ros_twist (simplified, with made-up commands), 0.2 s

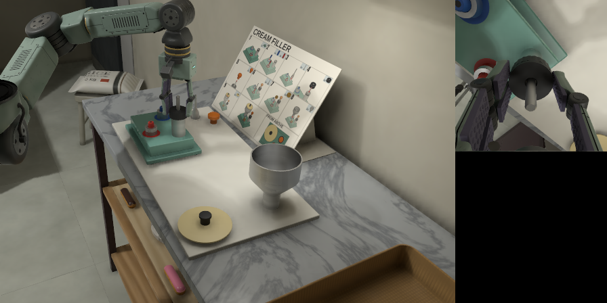R 670 -30 143, 0 0 -100, 56 -83 0, 47. Camera 79 -909 664, 56 64 -53, 77 -64 5

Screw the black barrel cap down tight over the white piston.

twist: {linear: {x: -0.004, y: -0.003, z: -0.002}, angular: {x: 0.00, y: -0.01, z: -2.21}}
gripper: {position: 0.042}
